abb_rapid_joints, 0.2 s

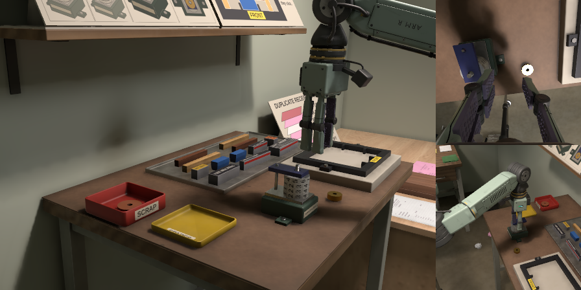R joints 86 106 -70 107 -69 104 -149, 611 -216 134, 1 0 -100, -9 -100 0, 42. Torso joints 554. Camera 260 530 348, 60 -75 -27, -78 -63 1
MoveAbsJ [85.8,105.6,-69.8,106.6,-68.8,103.6,-148.6], vmax, fine, tool0;
g_MoveTo 41.6;
Set_torso [553.6];

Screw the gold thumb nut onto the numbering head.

MoveAbsJ [90.3,103.3,-72.2,107.2,-71.7,102.7,-147.3], vmax, fine, tool0;
